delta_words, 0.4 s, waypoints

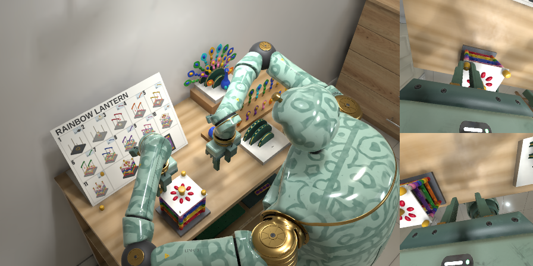R 74 1035 764, 0 100 0, 74 0 67, 40. L -121 1030 654, -1 100 0, 75 0 67, 15. Base. Camera 1166, 0 76 65, 100 0 0

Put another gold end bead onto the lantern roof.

R right 0 tipaway 0 L right 1 down 2 near 1 tipaway 0 open 15 B500500500
